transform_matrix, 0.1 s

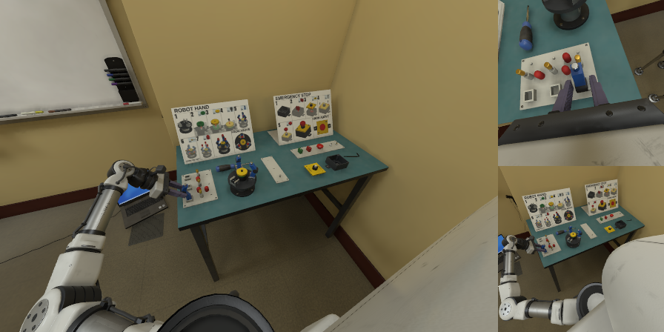R 778 12 915, -10 -70 -71, -99 13 1, 32. Base. Head -26 41. Camera 246 -37 1451, 68 -33 -65, -44 -90 0
matrix: -0.085 -0.992 -0.097 0.778 -0.701 0.129 -0.702 0.012 0.709 0.008 -0.706 0.915; gripper: 0.032
base: 0.000 0.000 0.000
head: -0.451 0.711

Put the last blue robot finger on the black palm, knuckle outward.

matrix: -0.085 -0.992 -0.097 0.778 -0.701 0.129 -0.702 0.010 0.708 0.008 -0.706 0.913
head: -0.448 0.712
